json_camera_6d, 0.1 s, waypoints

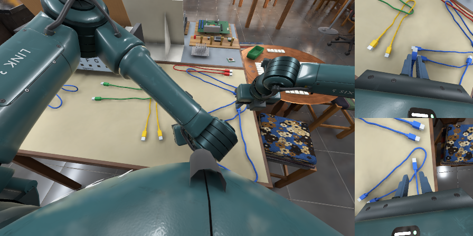R 235 -45 542, 3 25 97, 100 3 -3, 28. L 28 22 478, -18 -8 98, 96 -22 16, 13. Base. Head 8 52. Camera 464, 0 -62 -79
{"right": {"position": [0.235, -0.045, 0.542], "rotation": [0.040, -0.967, 0.250, 0.999, 0.032, -0.034], "gripper": 0.028}, "left": {"position": [0.028, 0.022, 0.478], "rotation": [-0.203, -0.972, -0.119, 0.962, -0.221, 0.163], "gripper": 0.013}, "base": [0.000, 0.000, 0.000], "head": [0.140, 0.908]}

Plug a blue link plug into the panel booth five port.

{"right": {"position": [0.236, -0.044, 0.546], "rotation": [0.038, -0.965, 0.260, 0.999, 0.031, -0.031], "gripper": 0.028}, "left": {"position": [0.025, 0.024, 0.476], "rotation": [-0.194, -0.975, -0.107, 0.964, -0.210, 0.160], "gripper": 0.000}, "base": [-0.001, 0.000, 0.000], "head": [0.137, 0.903]}
